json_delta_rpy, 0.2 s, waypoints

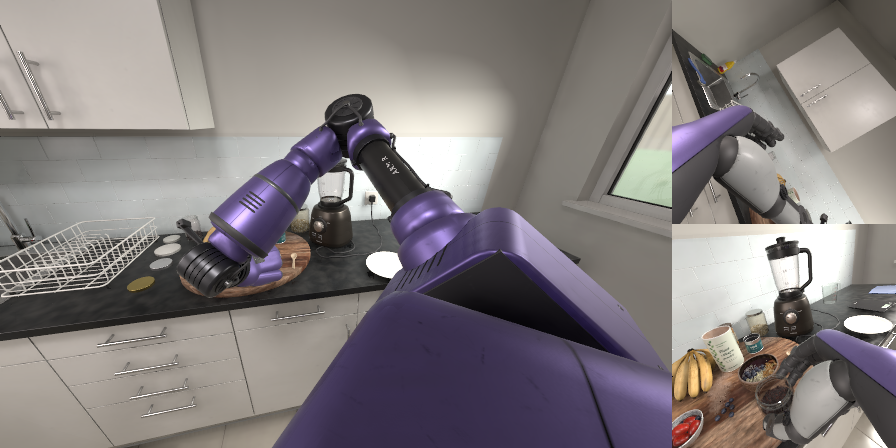R 720 -449 109, 70 -16 -70, -21 -98 2, 73, tips 27 30 218, 41 130 220, 11 129 219, -18 75 98, -38 73 89. L 650 54 368, 12 -98 14, -99 -12 0, 168, tips 26 18 216, 37 -182 218, 7 -183 219, -22 -184 213, -49 -181 180. Camera 110 -77 569, 50 -76 -41, -83 -55 1

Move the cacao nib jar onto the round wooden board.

{"right": {"position": {"x": 12.8, "y": 15.1, "z": -14.7}, "rotation": {"roll": 0.9, "pitch": -0.6, "yaw": 2.4}, "grip": 0.35, "thumb": {"thumb_x": 1.5, "thumb_y": 12.5, "thumb_z": -1.2}, "index": {"index_x": -0.8, "index_y": -7.6, "index_z": -1.1}, "middle": {"middle_x": 0.0, "middle_y": -5.8, "middle_z": -1.9}, "ring": {"ring_x": -0.4, "ring_y": 0.2, "ring_z": -0.2}, "little": {"little_x": 0.9, "little_y": -0.1, "little_z": 0.0}}, "left": {"position": {"x": -0.5, "y": -0.2, "z": 0.3}, "rotation": {"roll": -0.1, "pitch": -0.1, "yaw": -0.1}}}
